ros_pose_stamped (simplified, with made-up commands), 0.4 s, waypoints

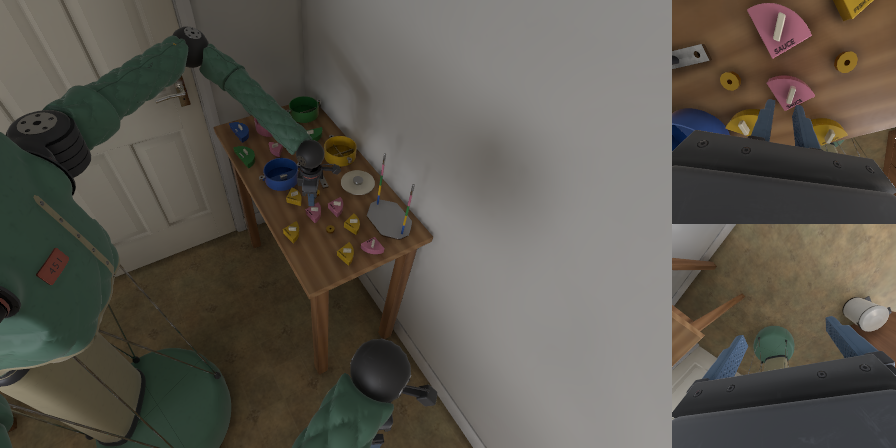R 760 -308 326, 0 0 -100, 0 -100 0, 110. L 668 456 75, 0 0 -100, -14 -99 0, 26. Base. Camera 671 -508 1129, 5 63 -78, 100 -6 2
right_pose: {position: {x: 0.7603, y: -0.3078, z: 0.3259}, orientation: {x: 1.000, y: 0.000, z: -0.001, w: 0.001}}
right_gripper: {position: 0.1100}
left_pose: {position: {x: 0.6679, y: 0.4559, z: 0.0747}, orientation: {x: -0.998, y: 0.070, z: -0.001, w: 0.001}}
left_gripper: {position: 0.0263}
base: {forward: 0.0000, left: 0.0000, turn_left: 0.000}

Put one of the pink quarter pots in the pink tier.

right_pose: {position: {x: 0.7603, y: -0.3073, z: 0.3259}, orientation: {x: 1.000, y: 0.000, z: -0.001, w: 0.000}}
left_pose: {position: {x: 0.6754, y: 0.4456, z: 0.0668}, orientation: {x: -0.997, y: 0.083, z: -0.003, w: -0.003}}
base: {forward: 0.0001, left: 0.0000, turn_left: 0.000}
